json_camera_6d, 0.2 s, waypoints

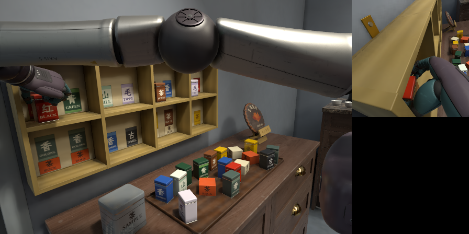R -360 -51 570, -51 49 70, 73 -18 66, 50, tips 15 13 125, 24 77 125, 6 78 125, -10 43 56, -22 42 51. Base. Camera 1241, -4 -97 -22
{"arm": {"position": [-0.360, -0.051, 0.570], "rotation": [-0.456, -0.849, 0.266, 0.727, -0.184, 0.662], "gripper": 0.050, "thumb": [0.015, 0.013, 0.125], "index": [0.024, 0.077, 0.125], "middle": [0.006, 0.078, 0.125], "ring": [-0.010, 0.043, 0.056], "little": [-0.022, 0.042, 0.051]}, "base": [0.000, 0.000, 0.000]}

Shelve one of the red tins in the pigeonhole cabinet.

{"arm": {"position": [-0.360, -0.050, 0.570], "rotation": [-0.451, -0.852, 0.267, 0.733, -0.182, 0.656], "gripper": 0.058, "thumb": [0.015, 0.009, 0.125], "index": [0.024, 0.082, 0.125], "middle": [0.006, 0.083, 0.125], "ring": [-0.010, 0.043, 0.056], "little": [-0.022, 0.041, 0.051]}, "base": [0.000, 0.000, 0.000]}
